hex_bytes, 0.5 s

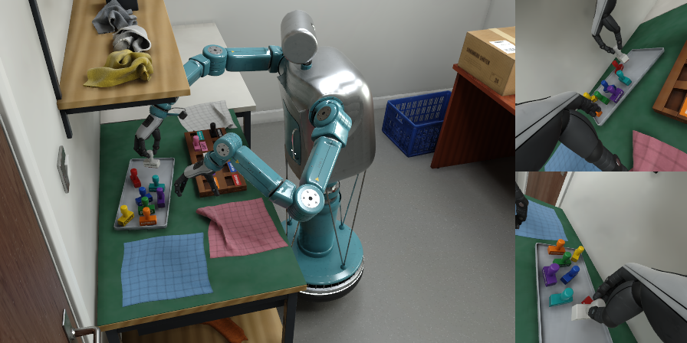R -367 966 1361, 0 100 0, -76 0 -65, 13, tips 15 32 124, 21 58 125, 4 62 126. L -181 985 1172, 1 100 0, 100 -1 -9, 96, tips 15 12 123, 21 -106 124, 4 -106 125. Base. Camera 1901, 1 61 79, 100 -1 0

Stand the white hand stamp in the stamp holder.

8255A473780380DB80FFF8008008008008008007FA7ED7F8800800800800800800000800800800800800800800800800800800800
